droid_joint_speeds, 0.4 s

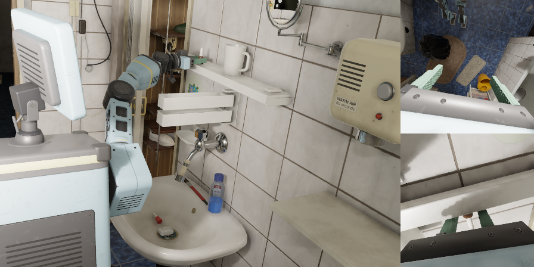R joints 129 9 94 45 -8 28 -112, 507 -775 1498, 11 -99 6, 99 11 -1, 40. L joints 163 39 -110 84 -44 115 -132, 351 251 1431, 0 0 -100, 0 100 0, 110. Torso joints 505. Camera -1028 157 1800, 79 -51 -34, -50 -86 11

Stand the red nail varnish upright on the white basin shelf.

[-0.01, -0.48, -0.07, 0.55, 0.03, 0.00, 0.10, 0.63, 0.00, -0.01, 0.00, -0.01, 0.00, 0.00, 0.00, 0.00, 0.000]
